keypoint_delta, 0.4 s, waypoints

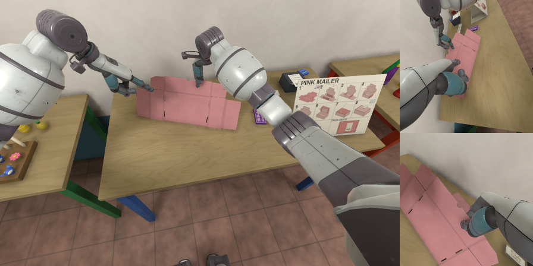R -1 562 706, 4 98 -20, -21 21 96, 0, tips 32 60 149, 27 77 156, 5 72 150. L -301 447 485, -29 96 -8, -78 -28 -56, 0, tips 42 -101 106, 38 -177 120, 8 -50 80. Base. Head -9 54. Camera 1532, 0 81 58, 100 0 0

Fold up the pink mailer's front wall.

R487536555507490470507495469t489513494i503487498m500502501 L494503472514504500513503502t500500500i500497496m500500500 B500500500
